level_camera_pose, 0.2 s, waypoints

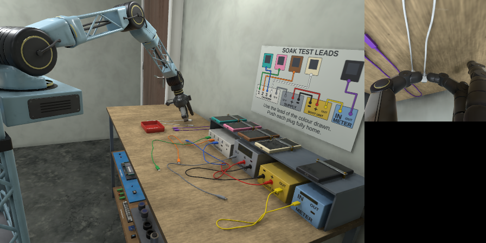R 62 459 1413, 35 94 2, 7 -5 100, 8, tips 0 -18 158, 30 105 171, 0 13 160, -30 102 174. Base. Camera 489, 2 32 95, 100 -7 0
R516615603535594502507495600008t500500500i500500500m500500500r500500500 B500500500

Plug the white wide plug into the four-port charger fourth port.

R515614603535594502507495600000t500505497i500492504m500492496r500505496
